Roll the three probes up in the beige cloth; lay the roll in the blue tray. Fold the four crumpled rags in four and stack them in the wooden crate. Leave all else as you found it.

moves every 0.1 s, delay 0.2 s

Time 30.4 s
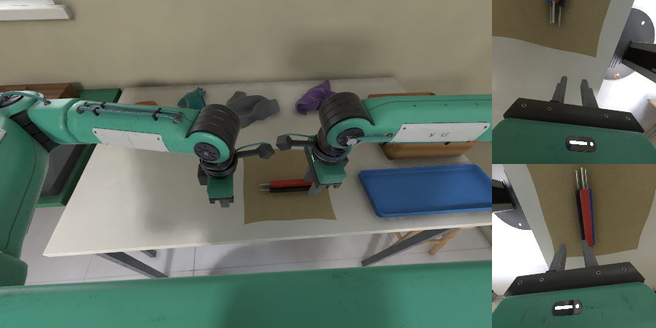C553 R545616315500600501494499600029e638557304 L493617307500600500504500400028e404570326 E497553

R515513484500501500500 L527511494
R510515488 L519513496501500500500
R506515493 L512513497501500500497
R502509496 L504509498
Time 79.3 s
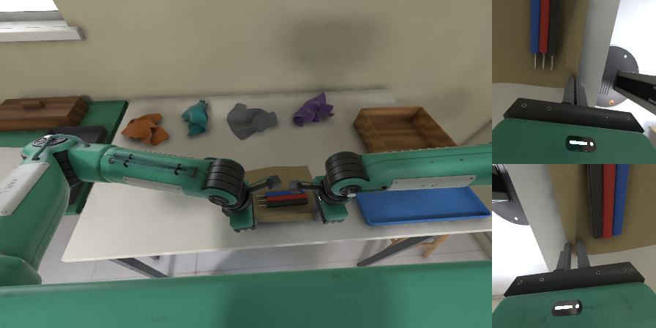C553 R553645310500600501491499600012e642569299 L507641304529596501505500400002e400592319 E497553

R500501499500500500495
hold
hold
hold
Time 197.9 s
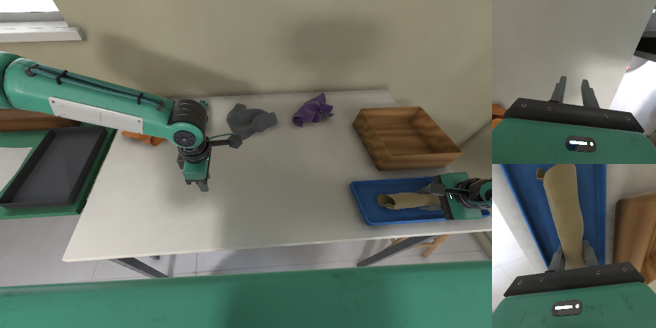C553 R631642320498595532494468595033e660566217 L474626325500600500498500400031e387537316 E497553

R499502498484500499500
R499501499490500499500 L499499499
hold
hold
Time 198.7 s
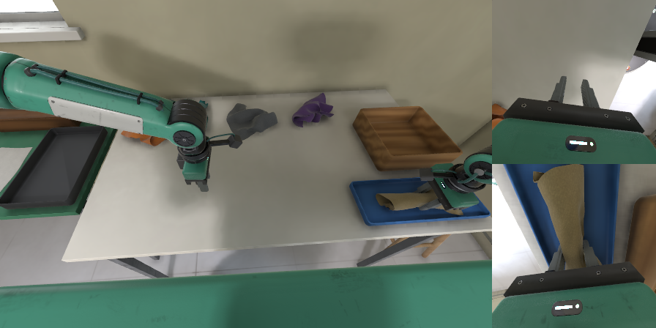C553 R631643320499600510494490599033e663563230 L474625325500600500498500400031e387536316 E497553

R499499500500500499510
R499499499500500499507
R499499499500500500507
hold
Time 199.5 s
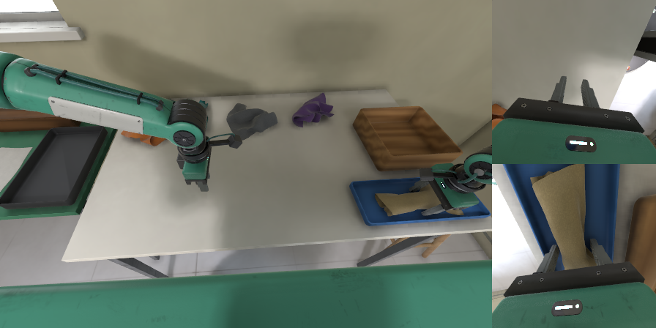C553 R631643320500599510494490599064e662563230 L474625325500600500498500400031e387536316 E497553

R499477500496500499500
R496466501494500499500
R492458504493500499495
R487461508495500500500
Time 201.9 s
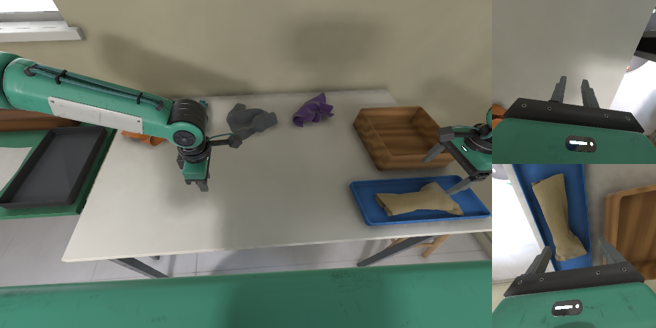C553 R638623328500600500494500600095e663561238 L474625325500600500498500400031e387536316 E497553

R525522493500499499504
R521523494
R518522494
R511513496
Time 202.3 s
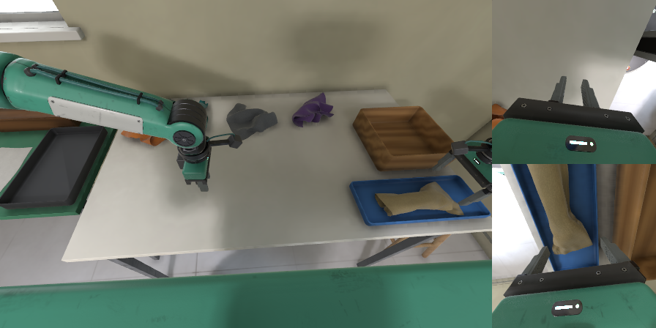C553 R650634325500600500493500600104e663562234 L474625325500600500498500400031e387536316 E497553

R503504498
hold
hold
hold
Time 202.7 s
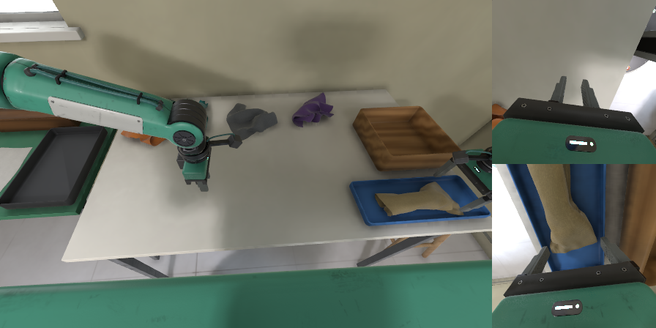C553 R652637324501600500493500600104e663562234 L474625325500600500498500400031e387536316 E497553

hold
R497504496500500500495
R495510494
R496511495
R497509497
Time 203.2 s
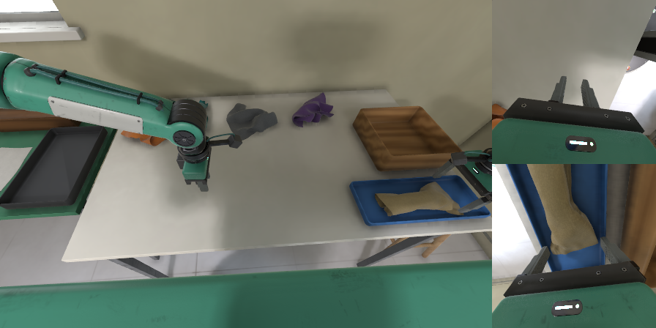C553 R651640323501600500493500600099e663562233 L474625325500600500498500400031e387536316 E497553

R499508499
R499507499
R499504499
hold
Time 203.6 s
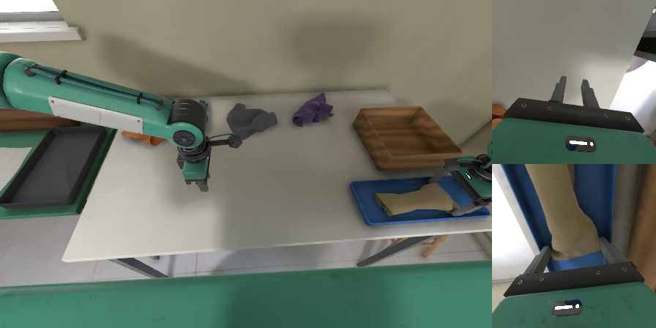C553 R651643323501600500493500600099e663562234 L474625325500600500498500400031e387536316 E497553

hold
hold
R500498499500500500490
R500498498500500500490
R499499497500500500490
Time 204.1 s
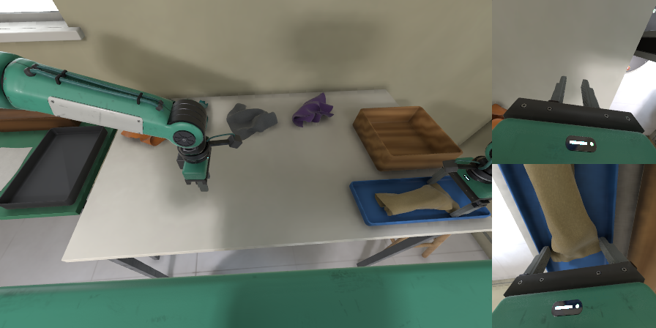C553 R651644323501600500493500600091e663562234 L474625325500600500498500400031e387536316 E497553

R499499496500500500490
R499499496500500500492
R500498497501500500490
R499498497501500500492
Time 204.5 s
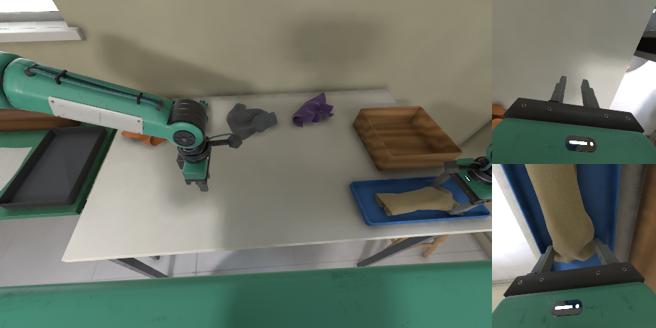C553 R651644322500600500493500600072e663562233 L474625325500600500498500400031e387536316 E497553

R499499497500500500490
R499499497
R500499497500500500490
R500499497
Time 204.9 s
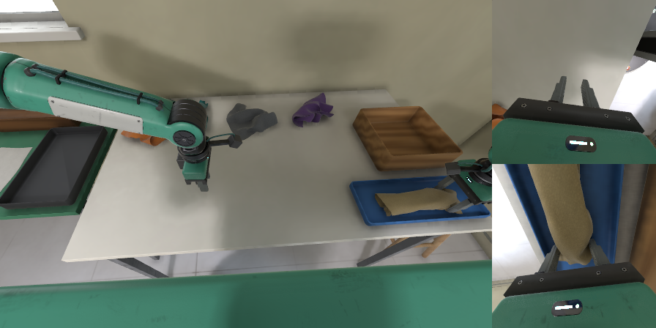C553 R651644321500600500493500600059e663562232 L474625325500600500498500400031e387536316 E497553

R499499497500500500490
R499498497500500500490
R499498497500500500503
hold
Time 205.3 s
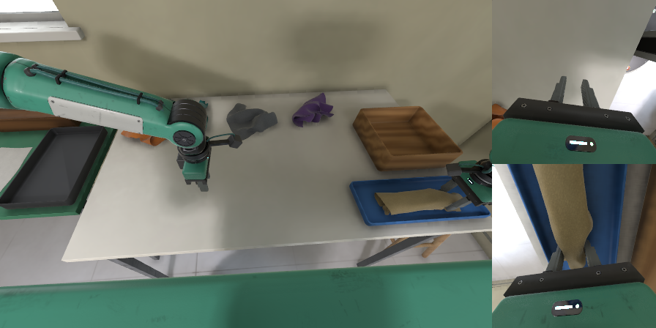C553 R651644320500600500493500600039e663562231 L474625325500600500498500400031e387536316 E497553

R500499498
hold
hold
hold
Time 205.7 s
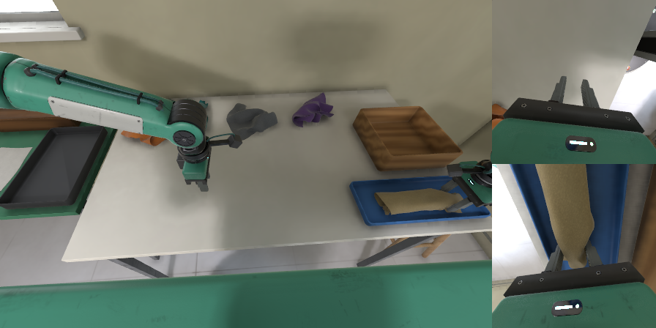C553 R651644319500600500493500600042e663562231 L474625325500600500498500400031e387536316 E497553

hold
R499498499500500500514
R499496499500500500516
R499488500e499505499
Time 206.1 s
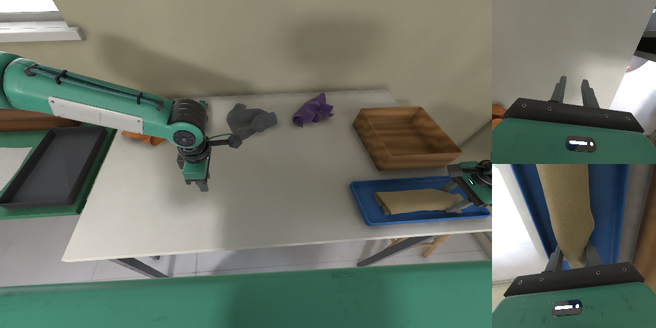C553 R651644319500600500493500600054e663562231 L474625325500600500498500400031e387536316 E497553

R498479500
R498474501
R495474501
R484473507
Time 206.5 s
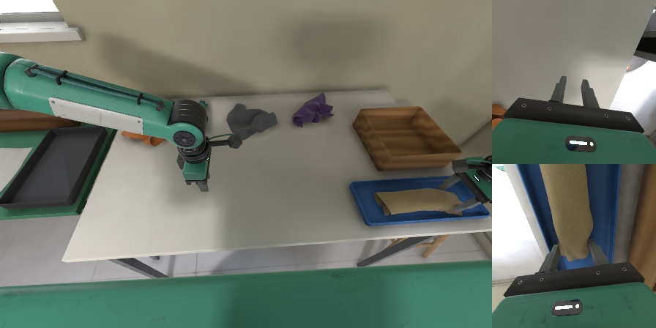C553 R651636320500600500493500600058e662564229 L474626325500600500498500400031e387537316 E497553

R473471513500500500503
R467470516
R465470516500500500492
R459475516
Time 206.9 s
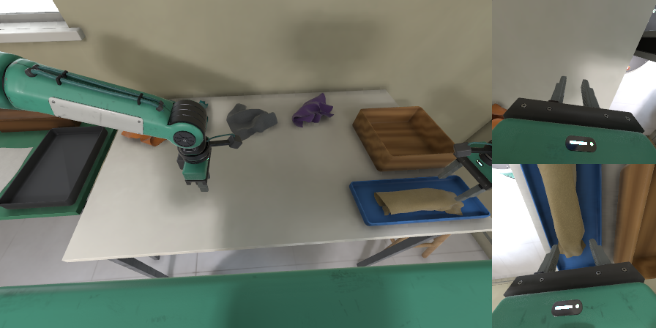C553 R641625325500600500493500600061e663562234 L474626325500600500498500400031e387537316 E497553

R454481516500500500493
R451484516
R451484516500500500494
R451483516
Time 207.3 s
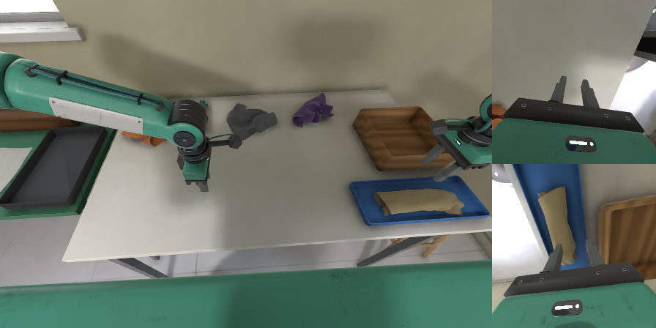C553 R621616333500600500493500600040e663559248 L474626325500600500498500400031e387537316 E497553

R454484514
R471490509
R489496503
hold
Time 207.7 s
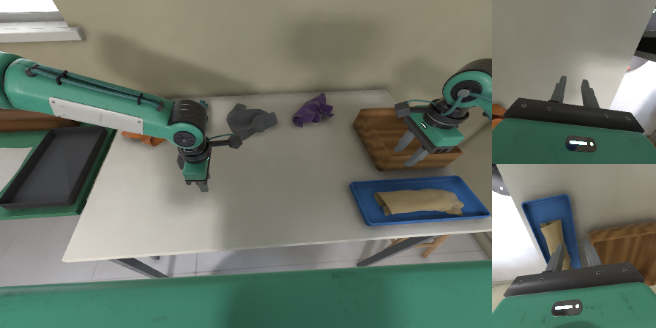C553 R606611338501600500493500600040e660555262 L474626324500600500498500400031e387537316 E497553

hold
R492499503 L505499516500501500500
R484500508e495492517 L510500533500502500500
R481501511 L513500541500503500500
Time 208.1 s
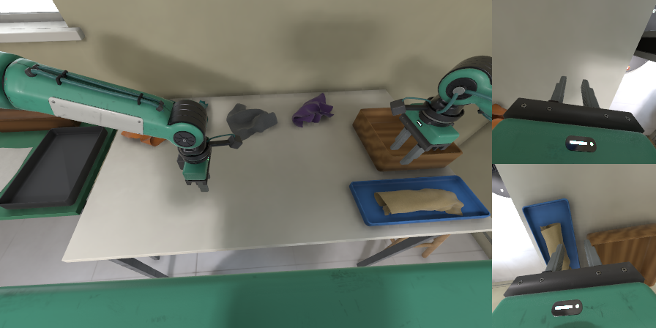C553 R604611340500600500493500600040e660555264 L476626329500600500497500400031e388537317 E497553

R481500511 L513500541500503500503
R481500509 L513498540501503500500
R481500509500500500497 L514498539501503500500e521504511
R481500509 L514499539501503500500e523504511
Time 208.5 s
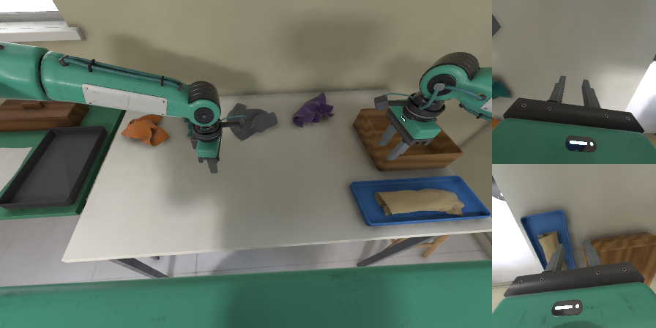C553 R597611343500600500493500600040e657551272 L481626344499600500494500400034e395539321 E497553

R481501510 L513500540500503500500e523508511
R481501510 L512501540500503499500e524510511
R481500510 L512503539501503499503
R481500509 L513507537
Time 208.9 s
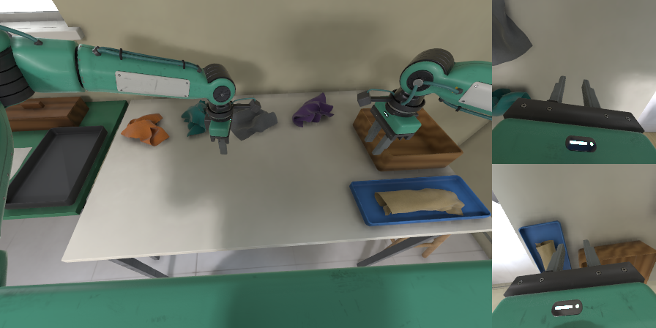C553 R588612349501600500493500600037e653550281 L488626364500600499489499401034e405542326 E497553

R481500509 L512511535
R481500510 L512515535
R480500510500500500497 L511517534e532517509
R480500509 L511517534
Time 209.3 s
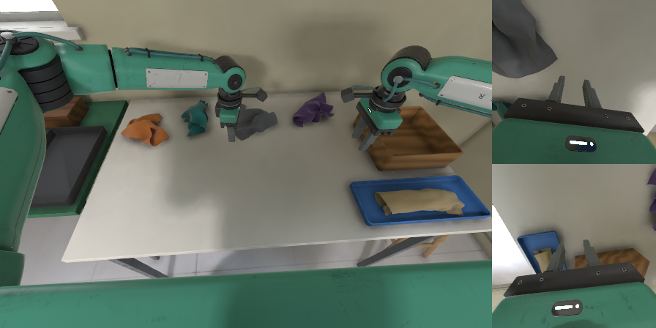C553 R581612353501600500493500600037e649549289 L494632379500600499488499401037e416549330 E497553

R482500508e488494517 L511516532
R489500505e492495511 L507510519
hold
hold
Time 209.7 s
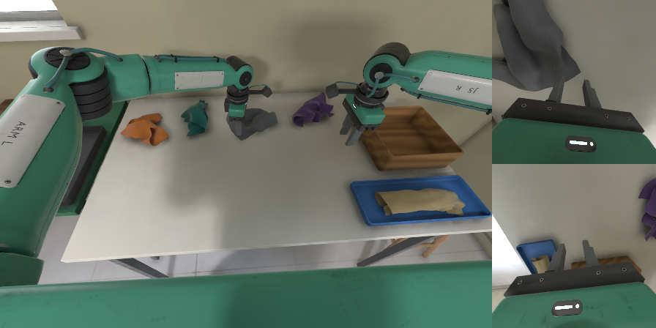C553 R575613356501600499493501600034e644546295 L498637389500600499487499401037e428555332 E497553

hold
L500506501
L501513503
L502517503
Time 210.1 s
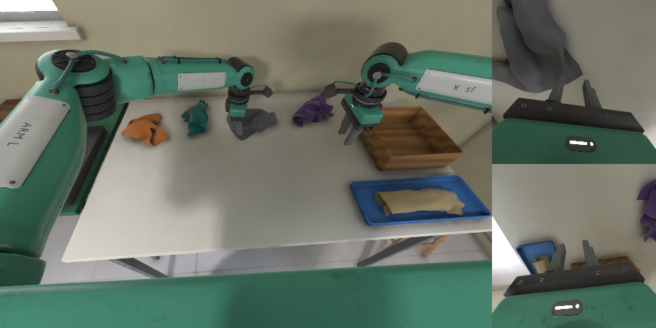C553 R575613357501600500493500600034e644547296 L498639390500600500488500401037e428556332 E497553

L502515502
L501513501
L499510500
L499506499
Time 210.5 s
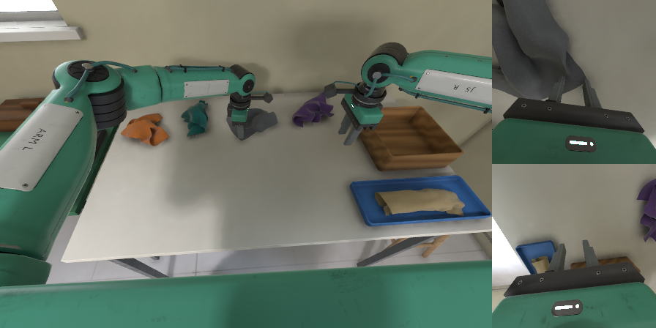C553 R575613356501600500493500600034e644547296 L499646391500600500488500401037e431561332 E497553

L499501499500500500497
L499501499500500500492
hold
hold
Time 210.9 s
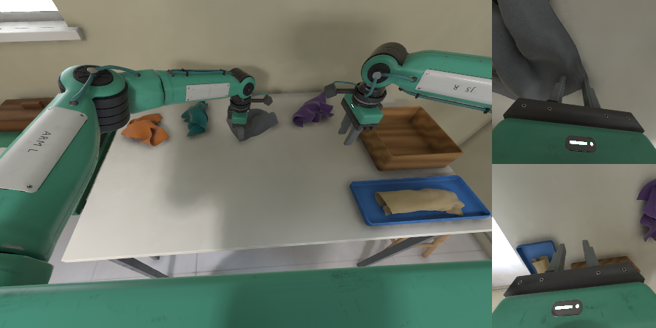C553 R575613357501600500493500600034e644547296 L499646391500600500488500401029e431562332 E497553

hold
L499501500501500500495
hold
hold
L499501499500500500500
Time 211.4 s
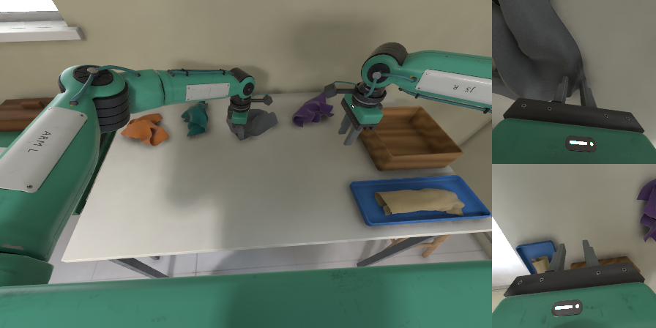C553 R575613357501600500493500600034e644547296 L499646392500600500488500401024e431562332 E497553

L499501500500500500495
hold
hold
hold
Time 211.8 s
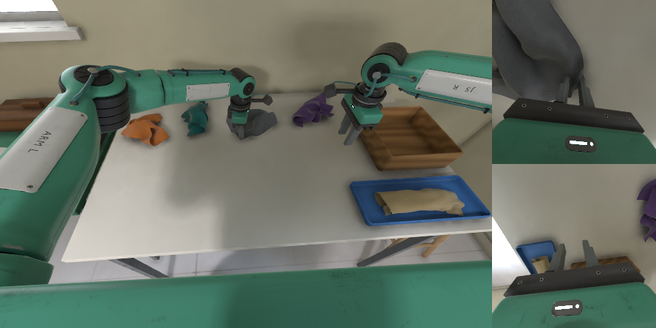C553 R575613357501600500493500600034e644547296 L499646392500600500488500401019e431562332 E497553

L499501500500500500494
hold
hold
hold
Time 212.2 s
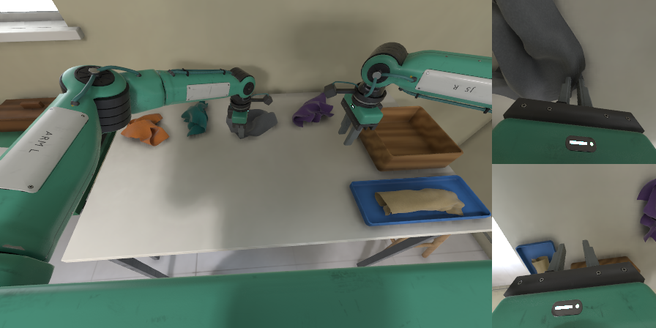C553 R575613357501600500493500600034e644547296 L499646392500600500488500401013e432562332 E497553

L500501499501500500496
hold
hold
L499501500
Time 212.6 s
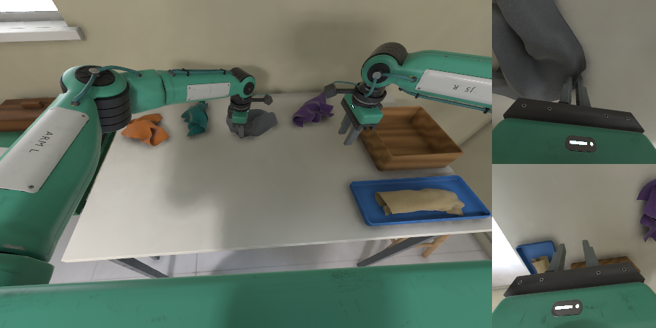C553 R575613357501600500493500600034e644547296 L499646392500600500488500401009e432562332 E497553

L499501500500500500495
hold
L499500499
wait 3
L497494495
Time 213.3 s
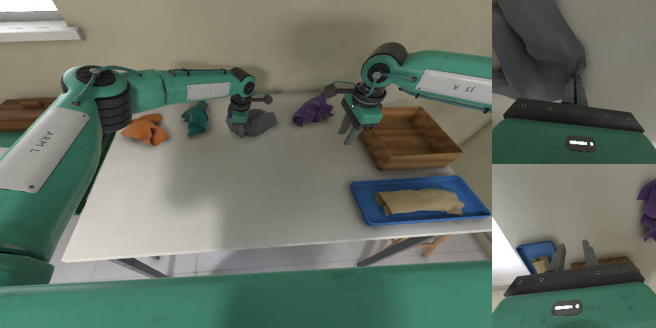C553 R575613357501600500493500600034e644547296 L499646392500600500488500401002e432562332 E497553

L494487490
L491483486e484486499
L489485483e483485498
L487489478500501500500e479489497
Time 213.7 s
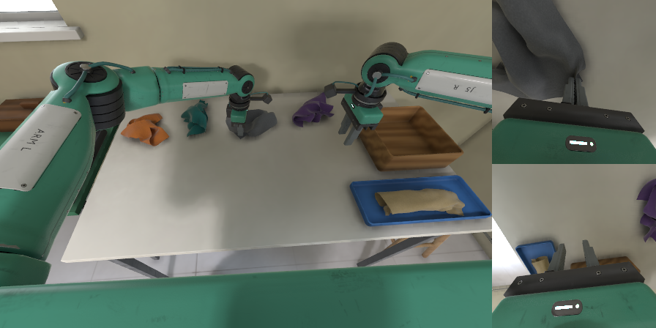C553 R575613356501600500493500600034e644547296 L496642388500600500488500401002e427558332 E497553

L485493475499502500500e477492496
L483496472499503500500e476491495
L482496470
L481498469500502500500
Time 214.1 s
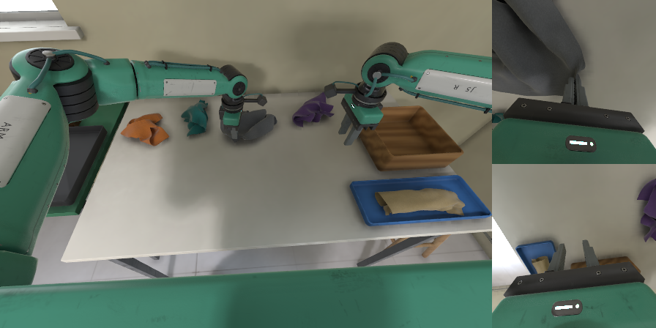C553 R575613356500600500493500600034e644547295 L490639378500600500484500401002e417552330 E497553

L481498470500503500500
L482498469
L482498469499502500500
L481498469499503500500e476494490
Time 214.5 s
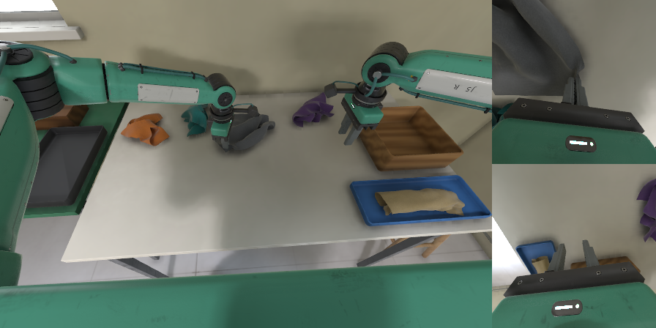C553 R575613356500600500493500600034e644547296 L483638367500600501482501402002e405549326 E497553

L481498469e478493490
L482498470500502500500e480494490
R499499499 L482498470500503500500e479496489
L481498469e478497488
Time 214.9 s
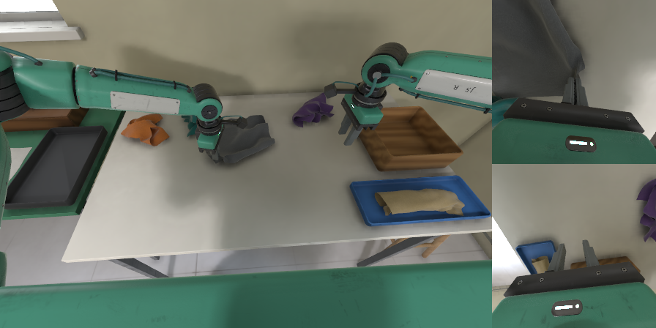C553 R575613357500600500493500600034e644547296 L476638354500600500479500402002e395546322 E497553

L481499469499502500500e479497488
L482499469499503500500
L482498470500503500500
L481498469500502500500
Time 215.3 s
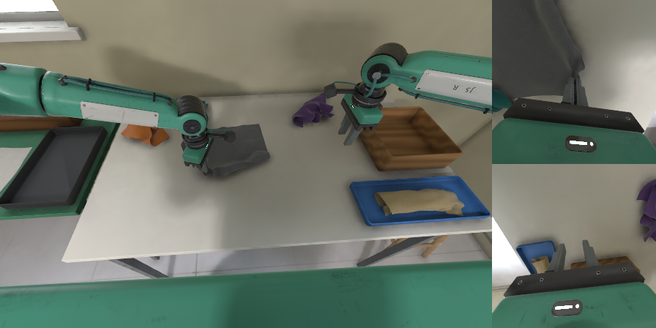C553 R575613357501600500493500600034e644547296 L468637342500600500475500403002e386545317 E497553

L483498471500502500500
L489499482
L496499493
hold
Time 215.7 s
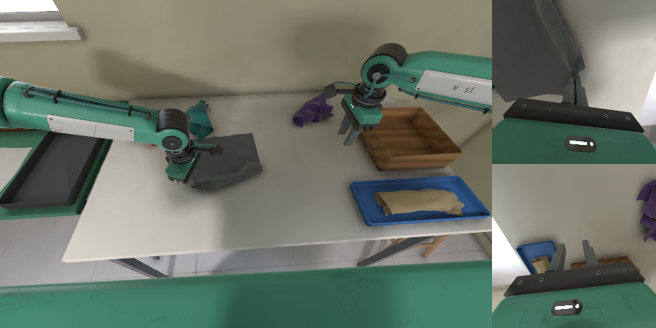C553 R575613357501600500493500600034e644547296 L461637331500600501472501404002e378544311 E497553

hold
hold
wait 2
L501505493
L502511486e503504503
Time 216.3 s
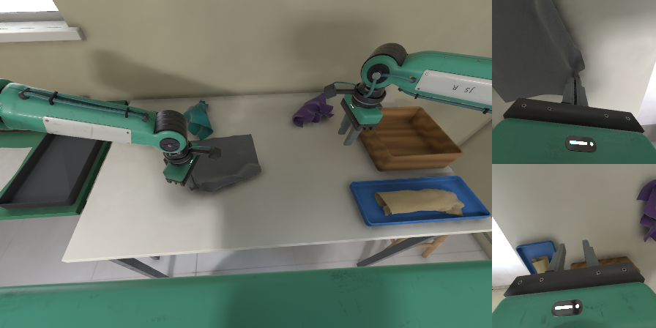C553 R575613357501600500493500600034e644547296 L461637331500600500472500404002e378544311 E497553

L503513482
L503512483
L502512486
L501511490500500500508
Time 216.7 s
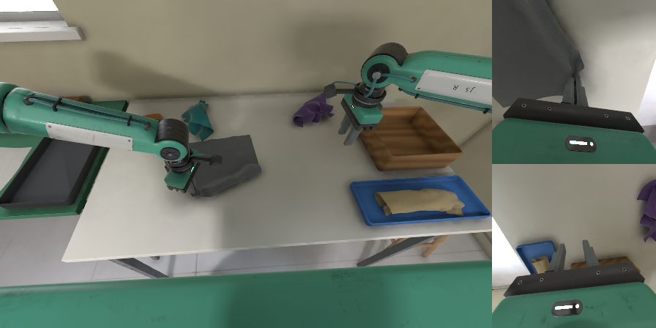C553 R575613357501600500493500600034e644547296 L462641326500600500472500404002e379546312 E497553

L500506492
L499502495500500500512
L499500496
L499499497
